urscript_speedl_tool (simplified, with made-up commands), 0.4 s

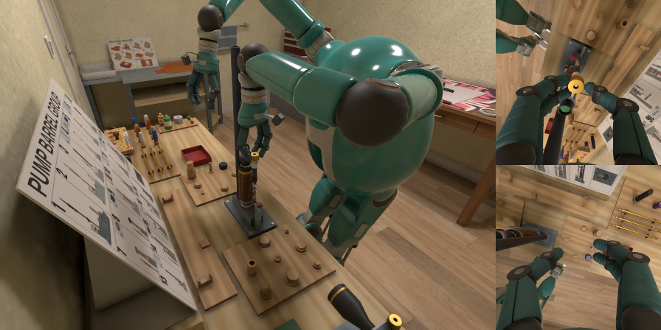R -149 282 815, -18 96 -20, -75 0 66, 45, tips 0 -32 145, 12 30 147, -12 30 147. L 10 354 609, -1 100 1, -67 0 -74, 20, tips 0 18 145, 12 -20 147, -12 -18 145. Base. Camera 617, -1 54 84, 100 1 0

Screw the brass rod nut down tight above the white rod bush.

right: speedl(in_tool([0.000, 0.000, 0.000, 0.00, 0.00, 0.00]), a=5)
right: rq_move(164)
right: set_thumb([0.000, 0.000, 0.000])
right: set_index([0.000, 0.000, 0.000])
right: set_middle([0.000, 0.000, 0.000])
left: speedl(in_tool([0.002, 0.000, 0.000, -0.01, 0.01, -0.59]), a=5)
left: rq_move(255)
left: set_thumb([0.000, -0.056, -0.028])
left: set_index([0.000, 0.047, -0.017])
left: set_middle([0.000, 0.034, -0.010])
set_base([0.000, 0.000, 0.000])
